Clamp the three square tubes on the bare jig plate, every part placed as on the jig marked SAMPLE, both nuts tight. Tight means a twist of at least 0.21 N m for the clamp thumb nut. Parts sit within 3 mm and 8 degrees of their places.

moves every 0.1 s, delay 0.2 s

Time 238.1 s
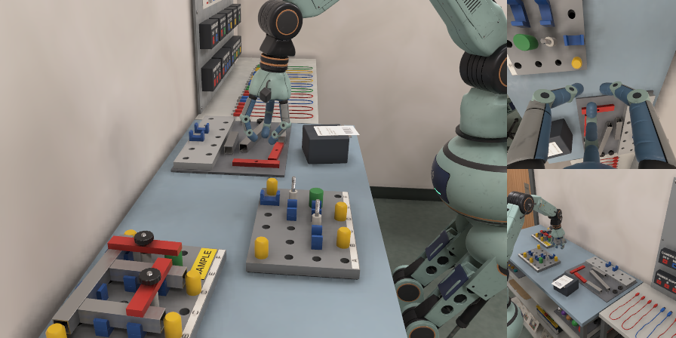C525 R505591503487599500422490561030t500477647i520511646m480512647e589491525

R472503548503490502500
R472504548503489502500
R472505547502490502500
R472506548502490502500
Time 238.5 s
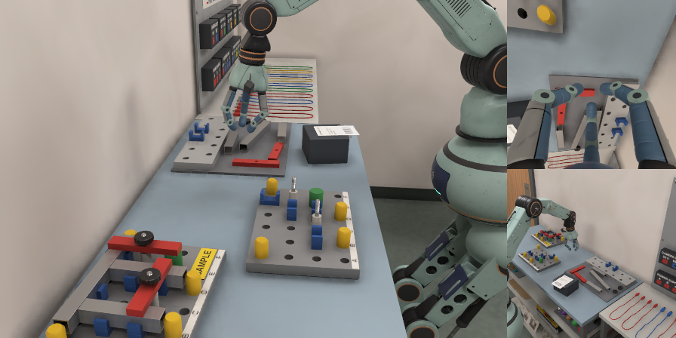C525 R493592524485599501413486548030t500477647i520511646m480512647e583496533

R472507547503490502500
R472508547503490502500
R472510547502490503500
R473512546502490503500
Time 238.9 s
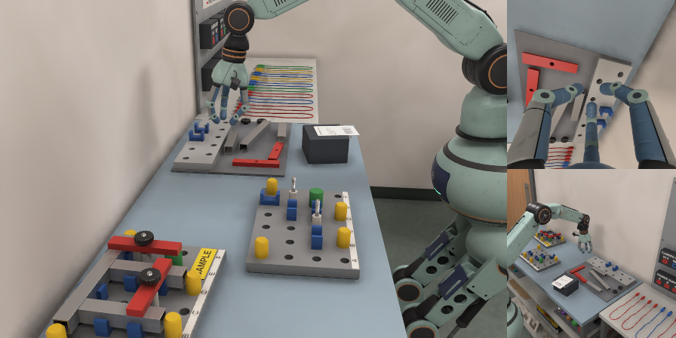C525 R481595545483599501407483533030t500477647i520511646m480512647e575504541

R473514546503490502500
R475517543503491502500
R478520537502492502500
R483519527502494502500
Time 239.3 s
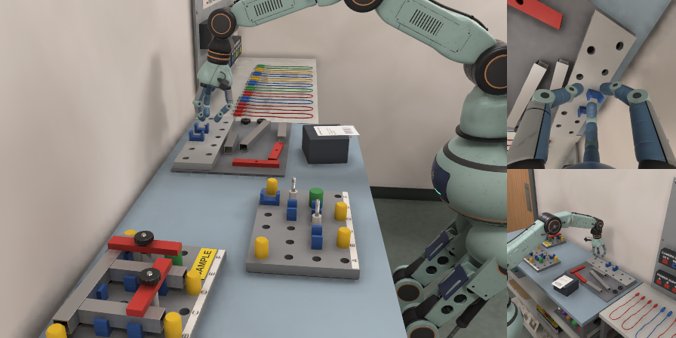C525 R469601565480598502404480518030t500477647i520511646m480512647e566518551

R489518518
R494515509501498501500
R497511504
R499506501
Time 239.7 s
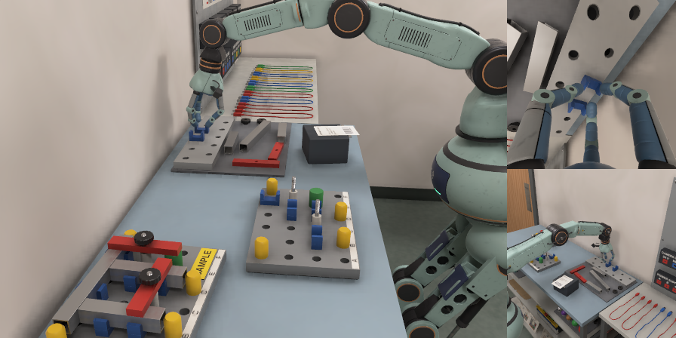C525 R463609576479598502403479511030t500477647i520511646m480512647e561534557

hold
R500501500
hold
hold
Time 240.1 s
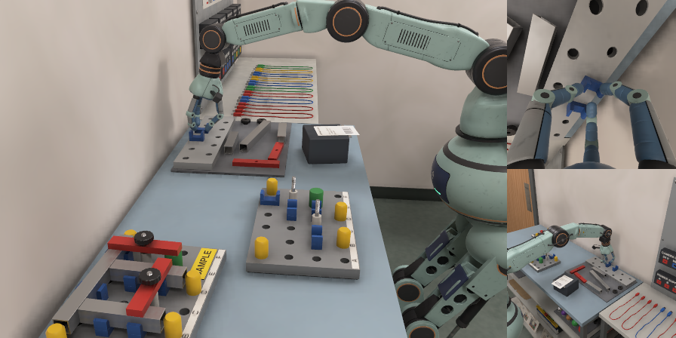C525 R462611577478598502403478510030t500477647i520511646m480512647e560536557

hold
R500503500500501500500
R501506500
R500508500
R500509500
R500509499
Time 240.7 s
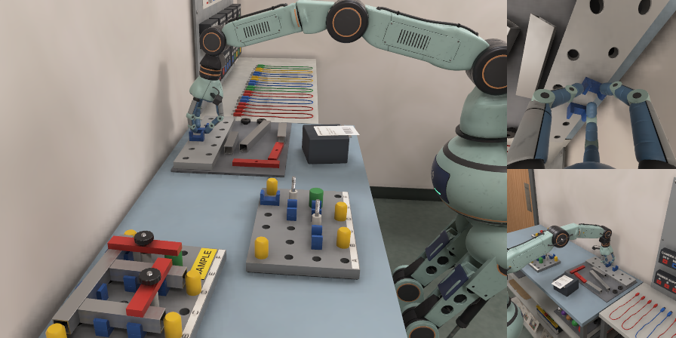C525 R463613577478598502403478511030t500477647i520511646m480512647e560536557

R500507499
R500505500
R500503501
hold
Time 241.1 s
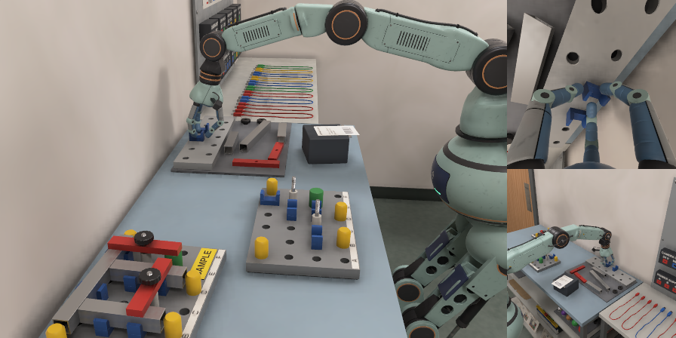C525 R463616576478598502403478511030t500477647i520511646m480512647e560538557

R500501500
hold
hold
Rt500506499i496498500m505497499
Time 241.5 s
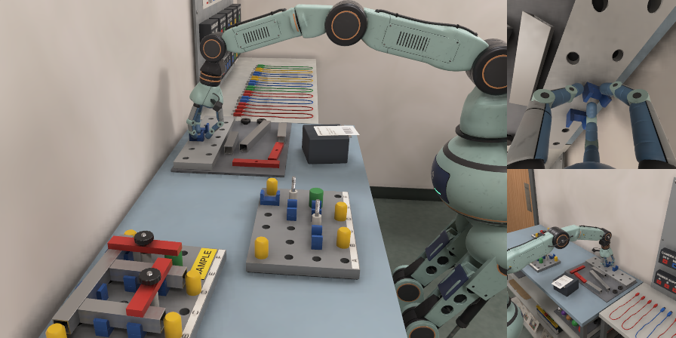C525 R463617577478598502403478511030t500477647i520511646m480512647e559538558

hold
Rt500505500i496498500m505497500
Rt500504500i496498500m504497500
Rt500499500i496498500m504497500
Ri496498500m505497500
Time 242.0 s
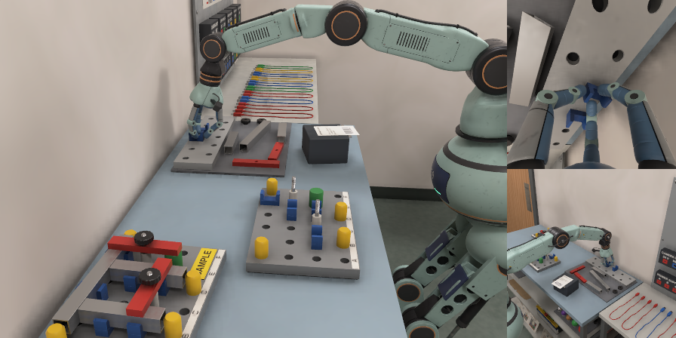C525 R463617577478598502403478511020t500483646i517509646m484509647e559538558

Rt500499500i496498500m505497500
R500500500i496498500m505497500
Ri496497500m505497499
Ri496497500m506497499
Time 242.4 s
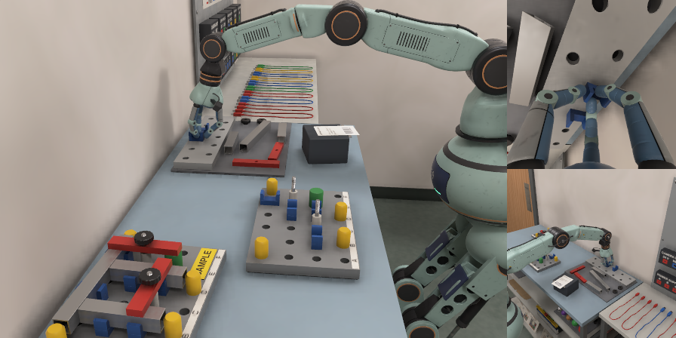C525 R463617577478598502403478511014t500482646i512507647m489506647e559538558

Ri495497500m506497499
Ri495497500m502499499
Rt500502499i498498498m504498497
Rt500505498i495496496m508496495
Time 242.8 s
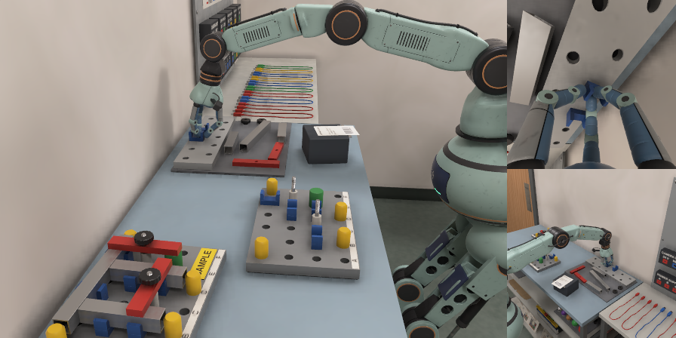C525 R463616577478598503403478511009t500482647i508505647m492505648e560538558

Rt500507497i493495495m510494495
R500499499
R500495499t500505498i494496496m506496497
R500491500m506496496
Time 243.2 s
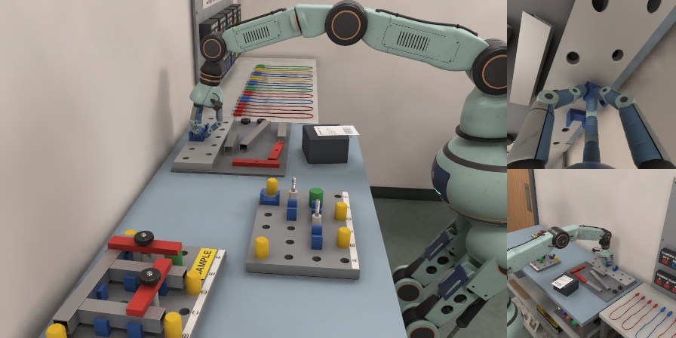C525 R463617577478598503403478511006t500483646i507504646m494504646e560538558

R500486500t500504498i495497497
R502482496
R504479491m505497497
R508479481
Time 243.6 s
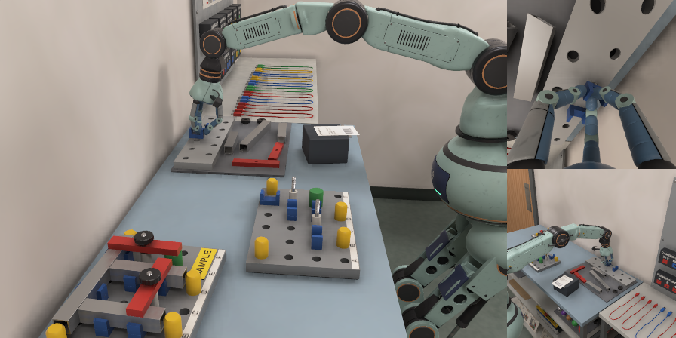C525 R463613577478598502403478511005t500483646i507504646m494503646e560537557

R512480469
R516482458500500499500m506497497
R519485453
R520488449
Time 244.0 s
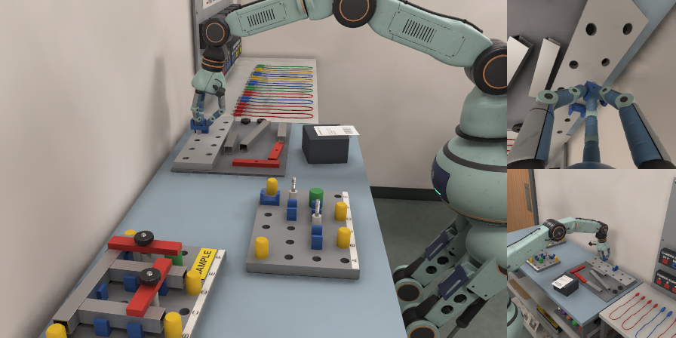C525 R466604568478598502403478511005t500483646i507504646m494503646e563525553

R520491449t500506498i494496496m507496496
R520493449500500499500t500505498i495497496m506496496
R520494448i495497497m505497497
R520496448
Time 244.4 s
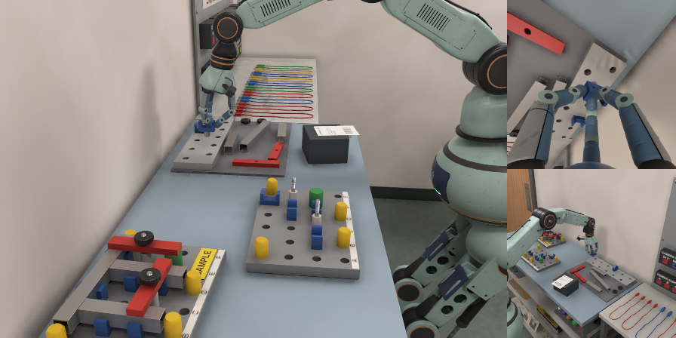C525 R474599547478598503403478511005t500483646i507504646m494504646e570511543

R521497447499500498500t500504499
R521498448
R520500448
R520500448t500504498
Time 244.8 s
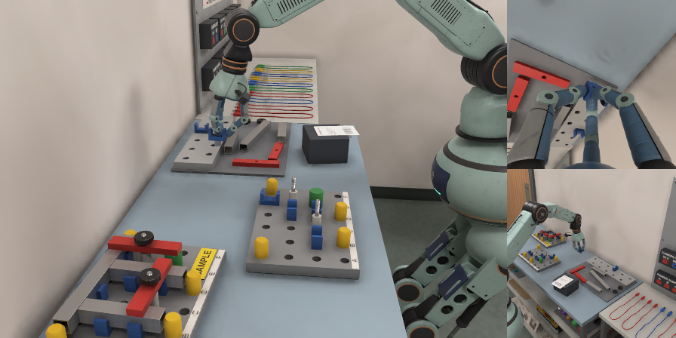C525 R483597524480598503403479511005t500483646i507504646m494504646e575504533

R521501447
R521502448500500499500
R520503449
R520506449
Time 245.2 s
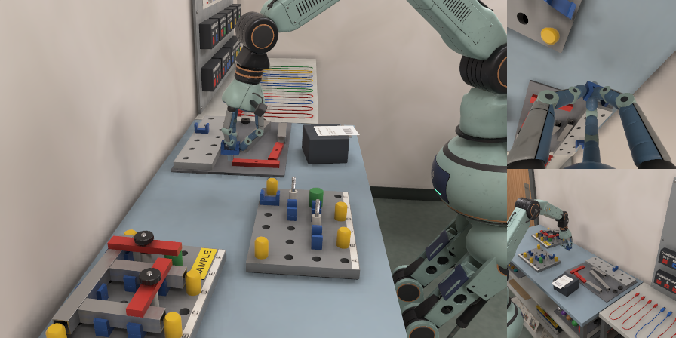C525 R490597504480598502403480511005t500483647i507504646m494504646e580500523

R520507448499500499500
R520509449
R520512450
R517514455500499499500
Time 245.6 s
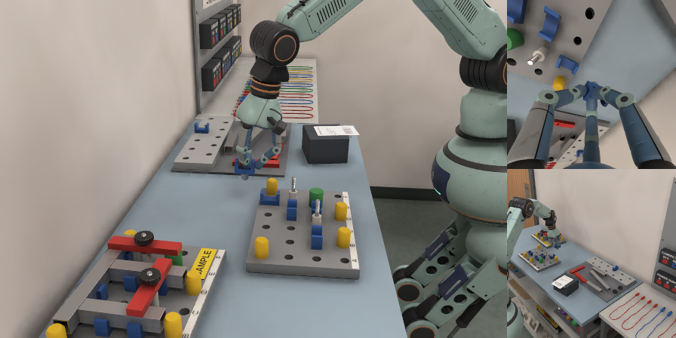C525 R500600479481598502402481511005t500483646i507504646m494504646e582501513

R514515464
R510516475
R506515484499500500500
R503512492
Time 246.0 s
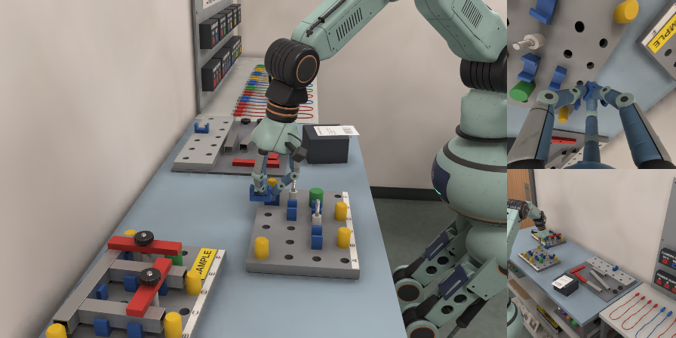C525 R508606459483598503402482510005t500483646i507504646m494504646e583506503

R501508497
hold
R500502500
hold
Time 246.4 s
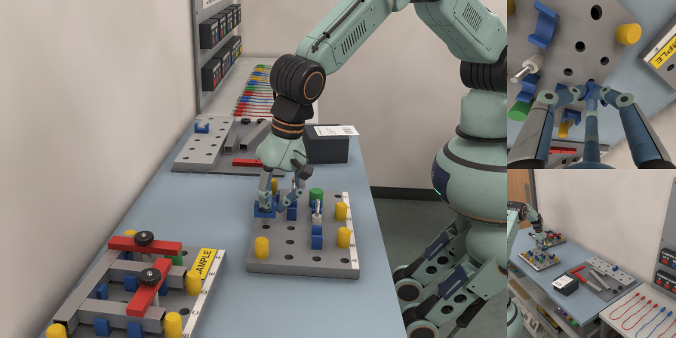C525 R509611455483598502402482511005t500483646i507504646m494504646e582509500

hold
hold
R501502502500501500500
R502504503500502499500
R501505502500502499500
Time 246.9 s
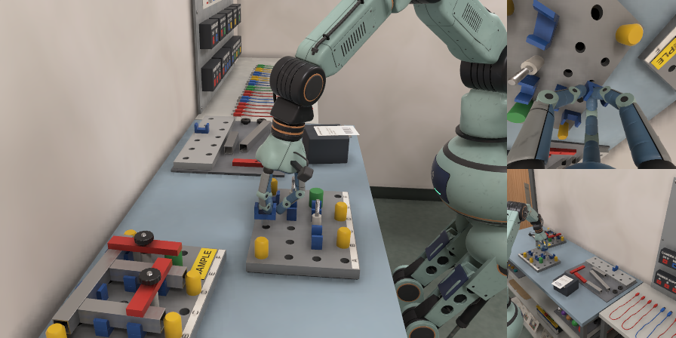C525 R509611455483598502402482511005t500483646i507504646m494504646e582509500

R500506501
R500506500
R500506500
R500506500
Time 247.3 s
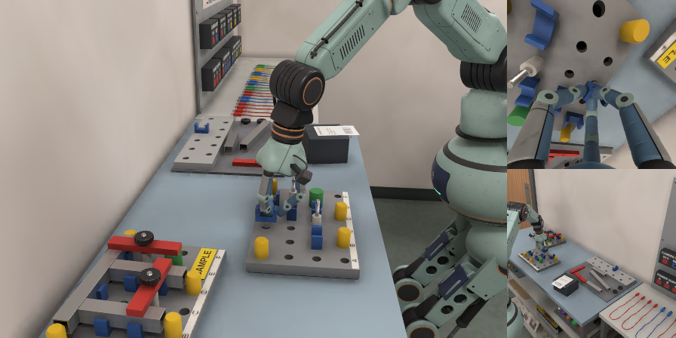C525 R510614455484599502402483513005t500483646i507504646m494504646e581510500

R500507500
R500506500
R500504500
R500502500
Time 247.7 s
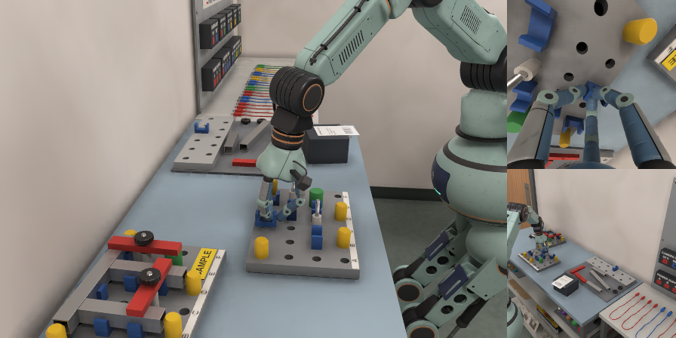C525 R510616455484599502402483513005t500483646i507504646m494504646e581512499

hold
hold
R500501500t500502499i497499499m503498499
Rt500499500i499500500m500499500
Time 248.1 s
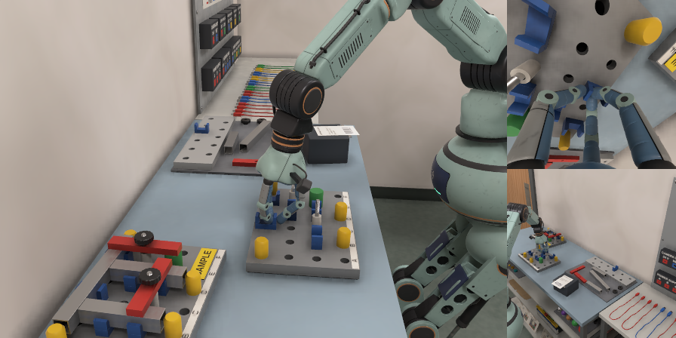C525 R510617455484599502402483513005t500483646i507504646m495504646e580512499

Rt500498500i502501500m498501500
Rt500496500i504502500m496502500
Rt500491500i512507500m486508500
Rt500493500i513507500m483509500
Rt500499500i512507500m488506500
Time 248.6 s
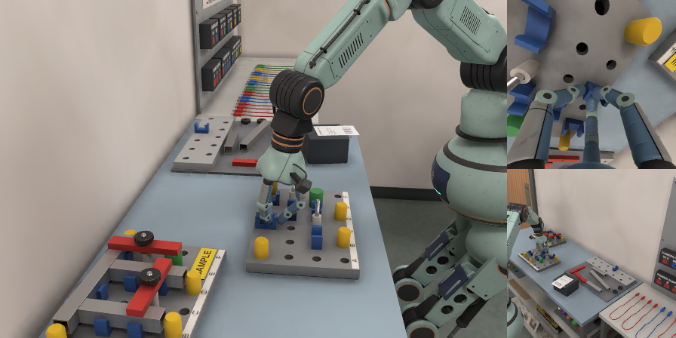C525 R510617455483599502402483513009t500480647i509505646m493504646e580512499

Rt500503500i505503500m496502500
R500498500i500501501
R500494500
R500488501
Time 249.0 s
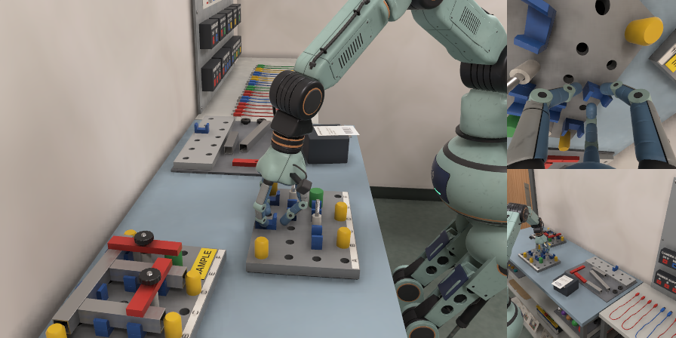C525 R510618455484599502402483513033t500476647i521512646m479512646e580512499

R499482503
R497478511
R493477522
R489479533
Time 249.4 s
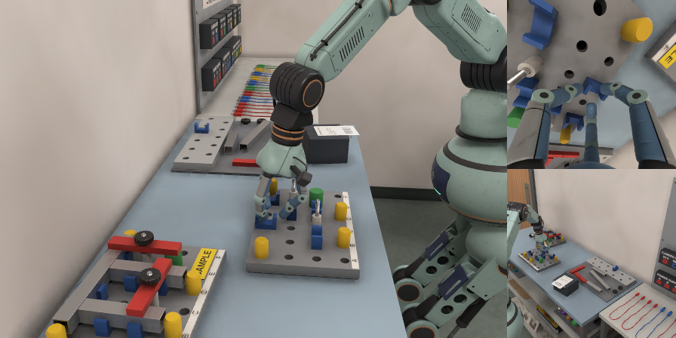C525 R510613456483599502402483513031t500477647i520512647m480512646e582510500

R486483543500500500500
R484486547500500501500
R484489548
R484491549
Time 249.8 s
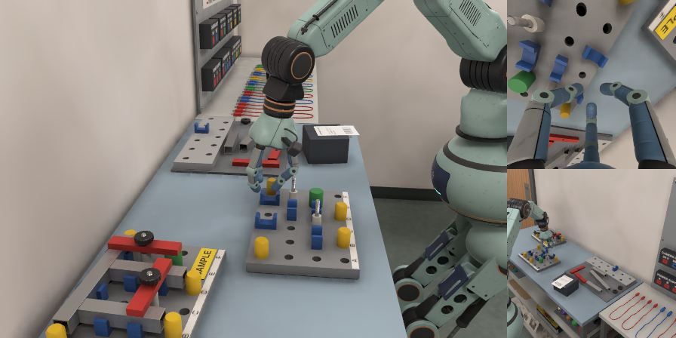C525 R505604470483599502402483513030t500477647i520512647m480512646e582503508

R483493551
R483494550501500501500
R483495550
R484496550
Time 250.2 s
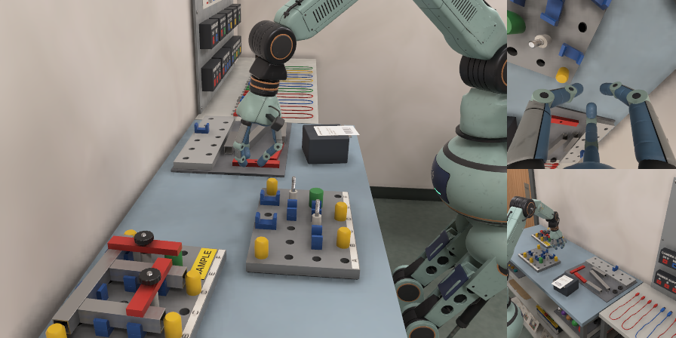C525 R498600491482598502402482513030t500477647i520512647m480512646e582500519

R483497550500499501500
R483498549
R484499550
R483499550
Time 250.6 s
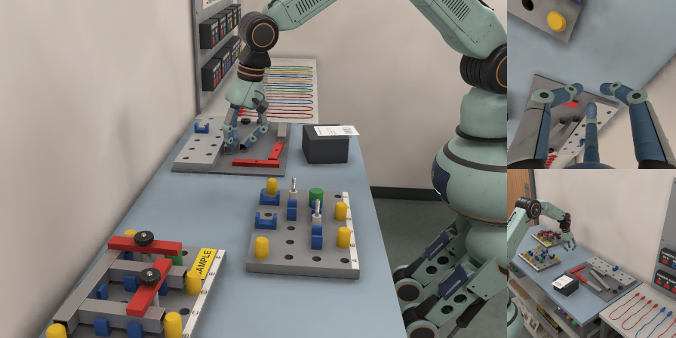C525 R491598513481598502403481512030t500477647i520512647m480512646e580499529

R483500550
R484501550501500501500
R484502550
R483502550
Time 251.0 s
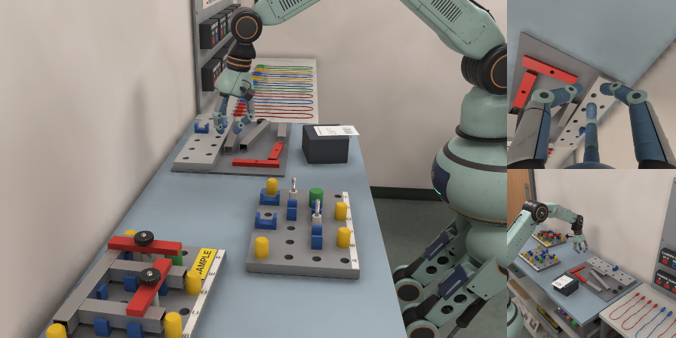C525 R484597535481598502403481512030t500477647i520512647m480512646e576503538

R483504550500500501500
R483505550
R483506550
R483508550501500502500
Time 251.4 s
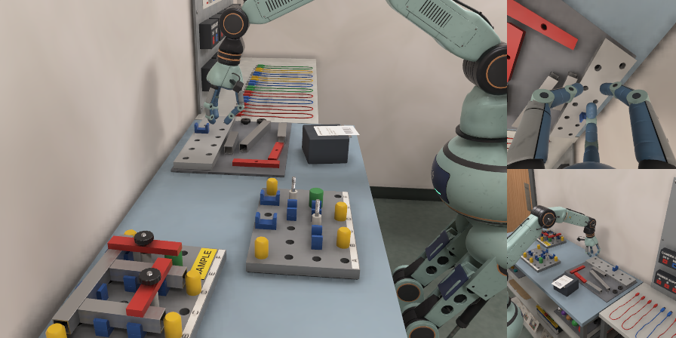C525 R477599557480598502403480511030t500477647i520512647m480512646e571509547

R484511549
R485512545
R487514539
R490516531
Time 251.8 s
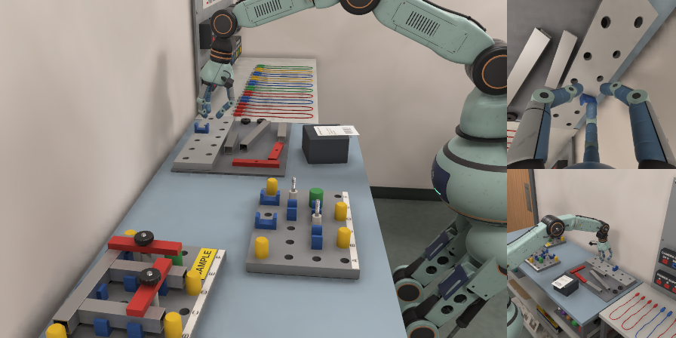C525 R471601576479598502403479511030t500477647i520512647m480512646e566522558

R493515520
R495513511
R497510505
R499506502
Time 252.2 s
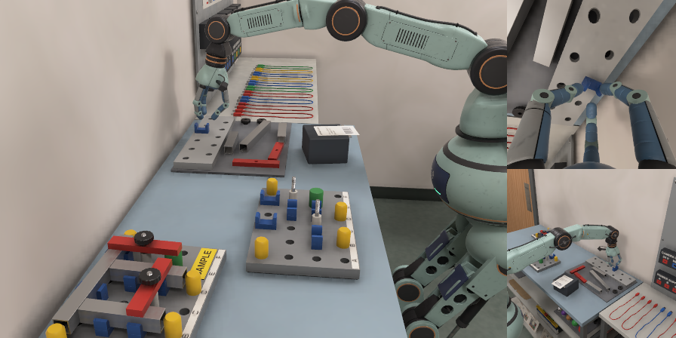C525 R466607592479598502403479511030t500477647i520512647m480512646e561538565

R500503500
hold
hold
hold
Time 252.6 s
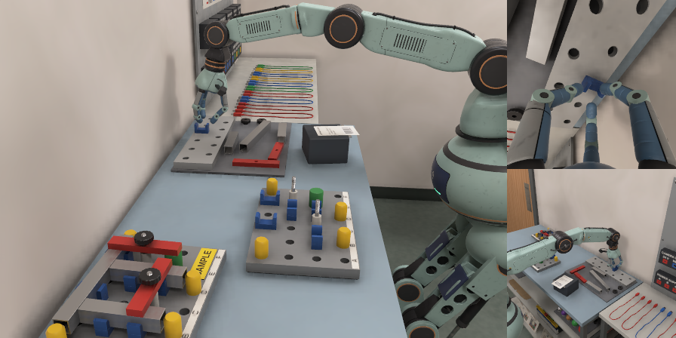C525 R465611594479598503403478511030t500477647i520512647m480512646e561541566

hold
R499503500500499501500
R499506500
R499508500
R500509500
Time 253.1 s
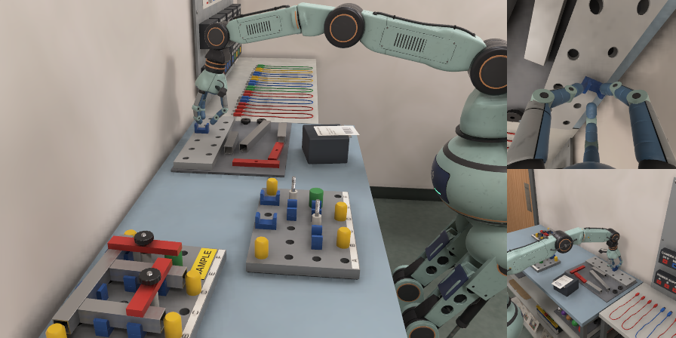C525 R465612594478598503403478511030t500477647i520512647m480512646e561541566

R500508500
R500507500
R500505500
R500503500
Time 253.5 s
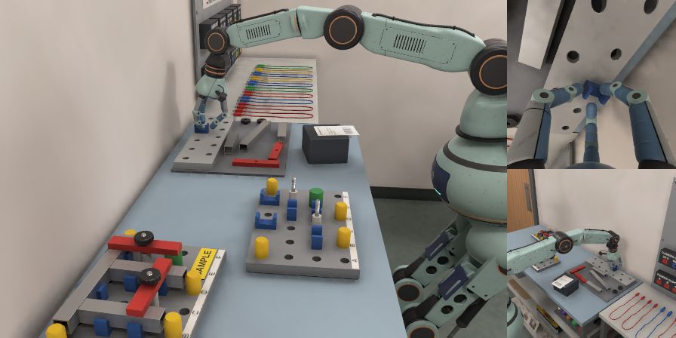C525 R465616594478597502403478510030t500477647i520512647m480512646e561542566

hold
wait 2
Rt500505500i495497500m503498501
hold
Rt500505500i495497500m504498500
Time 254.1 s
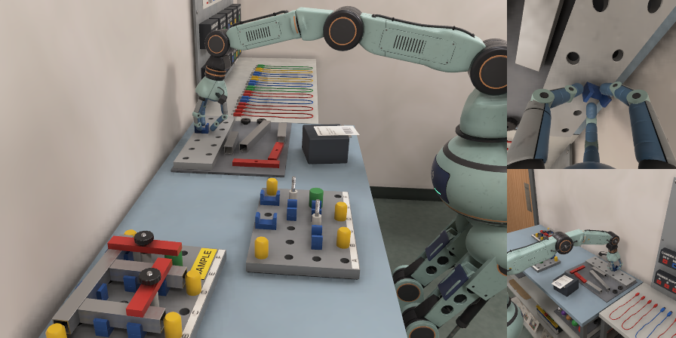C525 R465617594478597502403478510030t500477647i520512647m480512646e561543566

Rt500505500i495497500m505497500
Rt500505500i495497500m505497500
Rt500501500i495497500m505497500
Rt500499499i495496499m505497499
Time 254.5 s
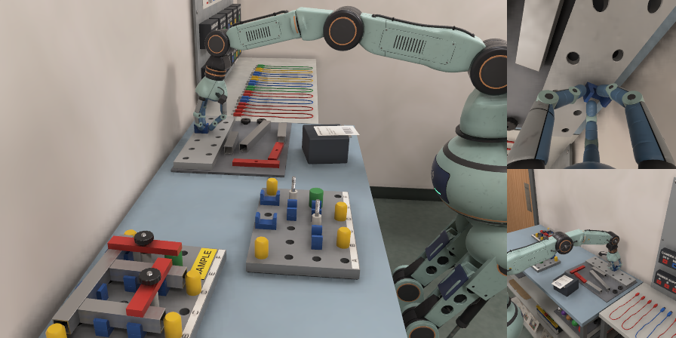C525 R465617594478597502403478510019t500483647i514509647m484509647e561543566

Ri494496499m505497499
Rm505497500
Ri494497499
Ri495497499m505497500
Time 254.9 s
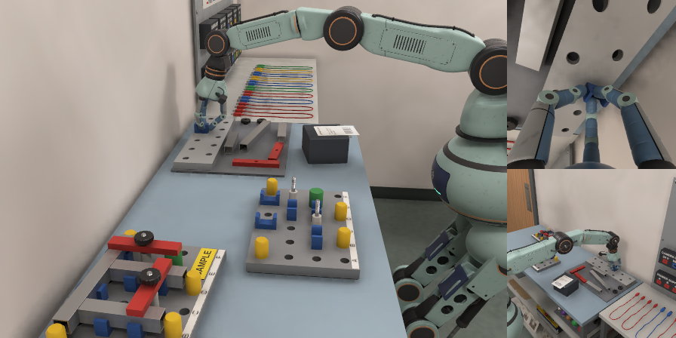C525 R465617594478597502403478510011t500482647i509505647m490506646e561543566

Ri497498498m502499499
Rt500504499i493496496m505497497
Rt500507498i490495494m508495495
R500500501t500506497
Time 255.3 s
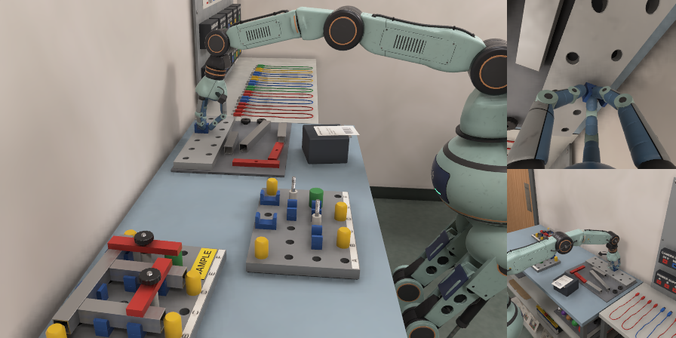C525 R465616593478597502403477510008t500482647i508504648m493504647e561543566

R500498501t500506497i490494494
R500494500t500505498i492495496m506496496
R500489500t500504499i494496497m505497497
R501485498
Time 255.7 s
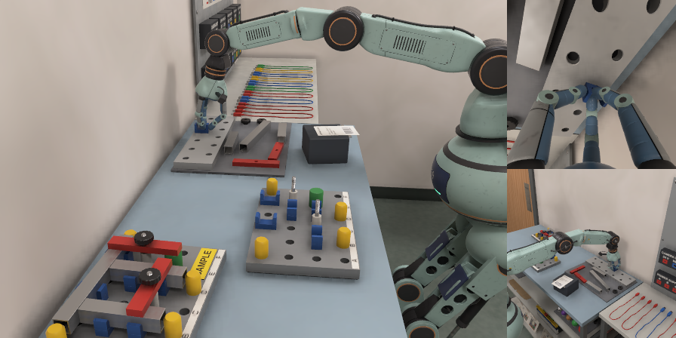C525 R465616594478597502403478510005t500483646i506504647m494504647e561543566

R502481495500499500500t500505498
R504479487500496499500i493496496
R508478478501493499500i494496496
R513480467501490498500
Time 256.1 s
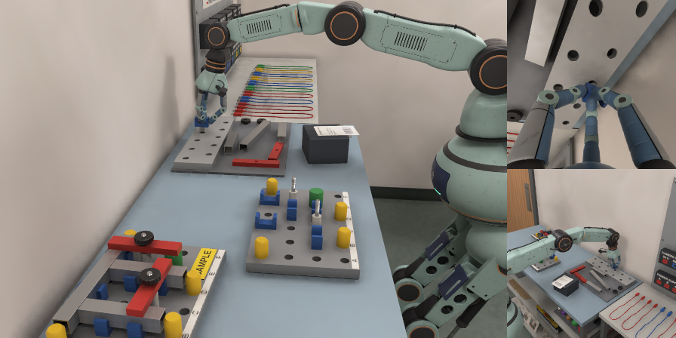C525 R465610593478597502403478510005t500483647i506504647m494504647e561538566

R516482457501487498500i493496496
R517486453501486498500t500506498m506496496
R518488450501485498500t500506497i492495495m507496495
R519490449501485498500
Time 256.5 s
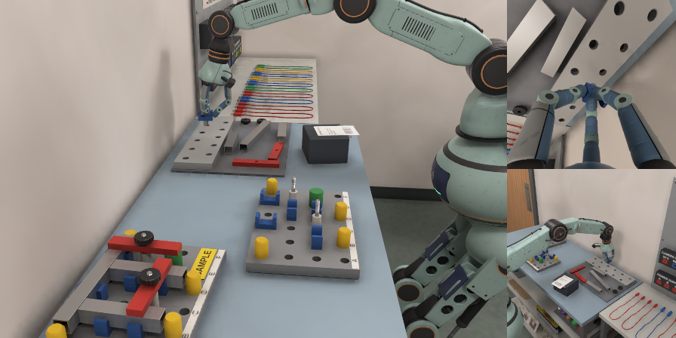C525 R470602579479598501402479495005t500483647i506504647m494504647e565523559

R519492450500485498500t500506497
R519493450500484497500i492495495
R518495451500485497500
R518496449500485498500t500505498i493496496m506496497
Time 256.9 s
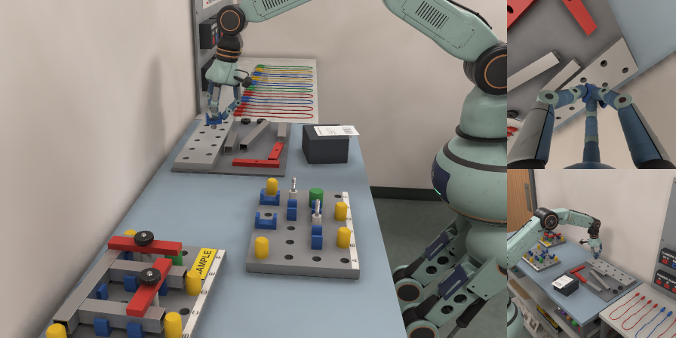C525 R478598557482598498405482473005t500483646i506503647m494504646e571509549

R519497450500484499500t500506498i492495496m507496497
R519497450500484499500i492495495m508496496
R519498450500485498500m507496496
R518499450500485498500m508496496
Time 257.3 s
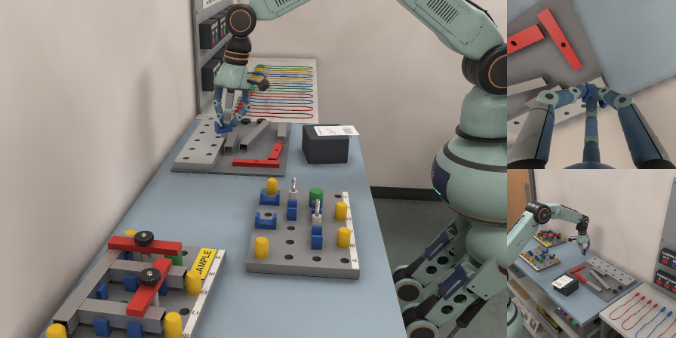C525 R486596536485599495414484452005t500483647i506504647m493504646e576502540

R518500451499485499500m507496496
R518500449499484499500t500505498i493496496m506497497
R518501450499484499500i494496497m505497497
R518502449499484499500
